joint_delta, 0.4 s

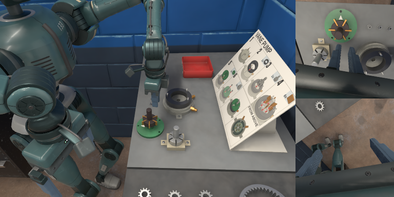R joints -25 128 31 116 -59 76 -139, 385 -287 245, 0 0 -100, 0 -100 0, 110. L joints 111 26 -117 104 105 -69 77, 434 85 129, 0 -1 -100, -12 99 -1, 18. Torso joints 428. Base. Camera 639 -440 636, -31 69 -66, 93 37 -6

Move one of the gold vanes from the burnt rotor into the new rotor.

R499500500500499499500500 L486490445480488554855500 B500500500
